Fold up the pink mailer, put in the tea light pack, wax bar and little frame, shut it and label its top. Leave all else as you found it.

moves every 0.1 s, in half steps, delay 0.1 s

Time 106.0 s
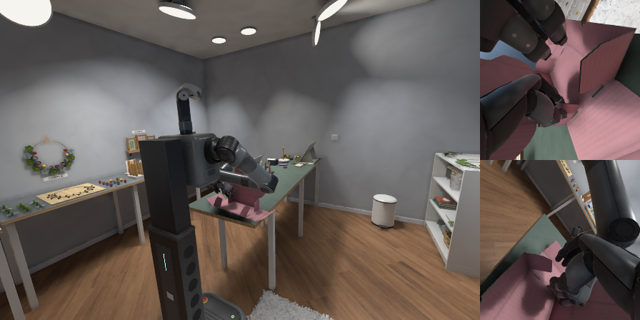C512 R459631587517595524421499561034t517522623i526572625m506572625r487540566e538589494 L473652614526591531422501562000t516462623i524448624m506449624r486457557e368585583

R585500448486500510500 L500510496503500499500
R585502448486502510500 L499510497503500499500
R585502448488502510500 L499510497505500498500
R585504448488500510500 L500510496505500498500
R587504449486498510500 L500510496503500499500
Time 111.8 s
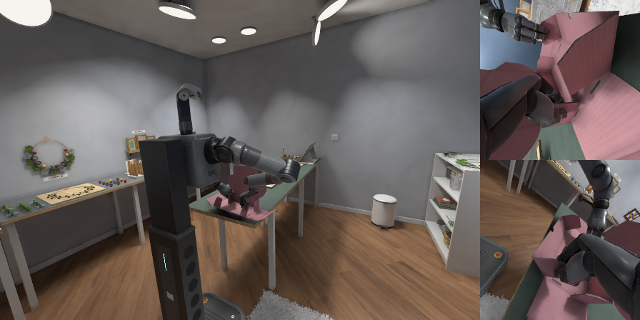C512 R500648554499600501423499564000t516541623i524554624m506554624r487541558e555566461 L473652613537581546422501562000t517462623i524448624m506449625r486457557e362589576

hold
R504502500
hold
R506504502497500501500
R512506509493500506500
R517506517488500510500
R520508522485500512500
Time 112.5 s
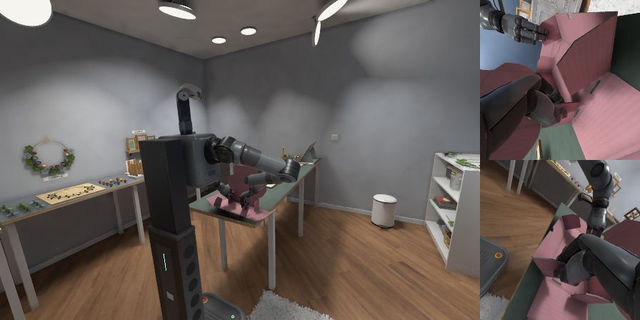C512 R501648555498600499424499564000t516540623i524554624m506554624r487542557e556566462 L473652613537581546421500562000t517462623i524448624m506449625r486457557e362589576

R520510522487500512500
R518512521490500511500
R518516520491500507500
R518518520t506529486i499486494m500484490r500501499
R519522518497500501500
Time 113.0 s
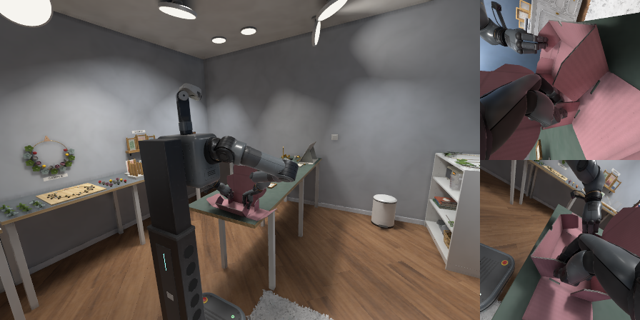C512 R504649560488599488423499564000t516540623i524553624m506555625r487542557e556569471 L473652613537581546421500562000t518461623i524447624m506449624r486457557e362589576

R519526518 L504506495506500496500
R517528517 L505506493512500491500
R516530514 L503506492517502487500
R515530512 L503506491521502484500
R512526507 L503508491524500481500
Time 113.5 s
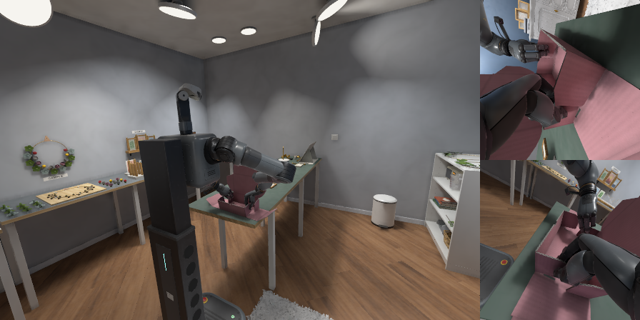C512 R507653565487598487423498564000t516540623i524553624m506555625r486543556e554572476 L473653613541575552422500562000t518461623i524447624m506449625r486457557e360591572

Ri499487495m500482489 L503510492524500481500t508470485i499515493m500514491
L503512492524500481500
L503514492526500482500
L505512493526500482500
L504512495523500483500
